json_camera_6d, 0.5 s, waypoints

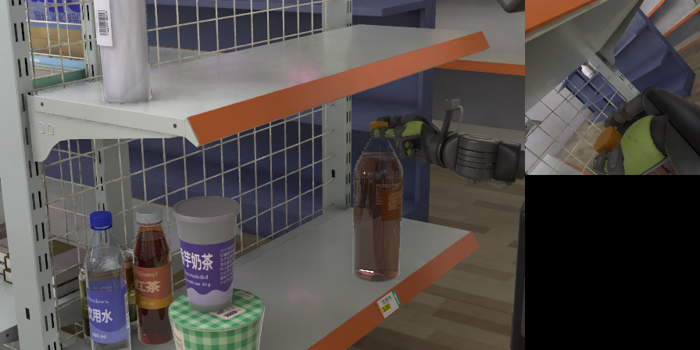R 220 -86 1592, -95 -6 32, 32 -28 90, 30, tips 15 24 113, 25 72 114, 5 69 114, -12 48 55, -26 46 50. Camera 1233, -2 -96 -29
{"arm": {"position": [0.220, -0.086, 1.592], "rotation": [-0.034, -0.958, -0.285, 0.324, -0.280, 0.904], "gripper": 0.030, "thumb": [0.015, 0.024, 0.113], "index": [0.025, 0.072, 0.114], "middle": [0.005, 0.069, 0.114], "ring": [-0.012, 0.048, 0.055], "little": [-0.026, 0.046, 0.050]}}

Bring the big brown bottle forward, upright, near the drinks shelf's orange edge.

{"arm": {"position": [0.221, -0.086, 1.593], "rotation": [-0.036, -0.959, -0.281, 0.325, -0.277, 0.904], "gripper": 0.063, "thumb": [0.017, 0.010, 0.113], "index": [0.026, 0.088, 0.113], "middle": [0.006, 0.088, 0.114], "ring": [-0.012, 0.047, 0.062], "little": [-0.026, 0.045, 0.056]}}
